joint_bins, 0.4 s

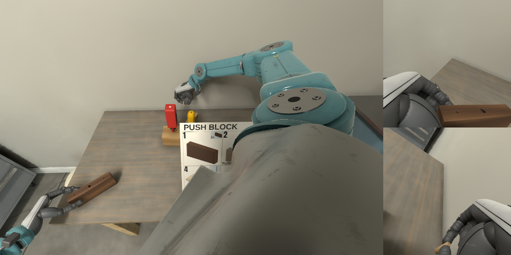R joints 65 76 -88 70 112 -30 -31, 476 -546 103, -3 0 -100, 98 18 -3, 0, tips 17 35 106, 19 53 108, 6 45 63. L joints 41 16 -46 47 114 -44 -22, 527 33 50, -28 -82 -49, -95 31 2, 35, tips 15 -22 124, 21 -72 126, 4 -72 125. Torso joints 377. Base. Head -55 49. Camera 90 -64 630, 37 -54 -76, -82 -57 0

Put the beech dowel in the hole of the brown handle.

167 86 123 98 115 79 133 0 128 128 128 128 128 128 128 128 128 128 129 127 131 127 129 130 95 128 128 128 128 128 128 128 128 128 127 128 128 128 128 128
